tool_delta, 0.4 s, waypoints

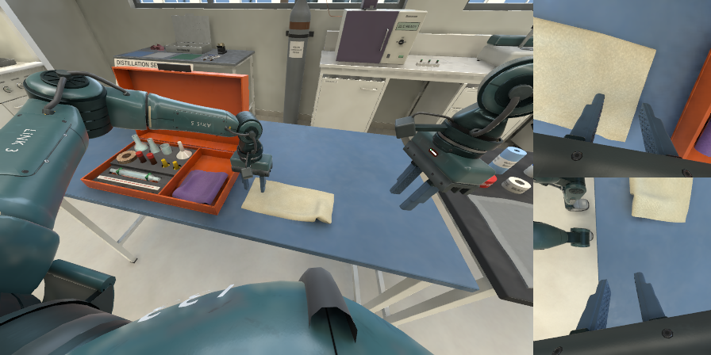R 274 281 236, -14 99 1, 1 0 100, 31. L -38 428 401, 4 100 -2, -96 4 26, 44. Base. Head 14 44. Camera 459, 0 69 72, 100 0 0

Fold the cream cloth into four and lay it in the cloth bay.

R500500500 L499501518500500500500 B500500500 E500500
